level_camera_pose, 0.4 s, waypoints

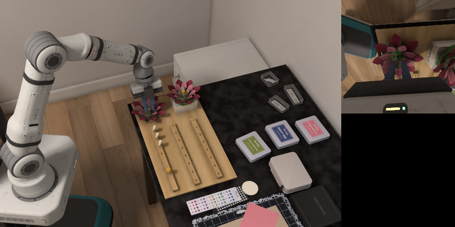R -102 1204 1049, 7 98 -20, 94 0 34, 16. Base. Camera 1258, -1 76 65, 100 2 0
R475801512507598480594500534016 B500500500

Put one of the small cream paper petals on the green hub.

R474801512507598480594500534013
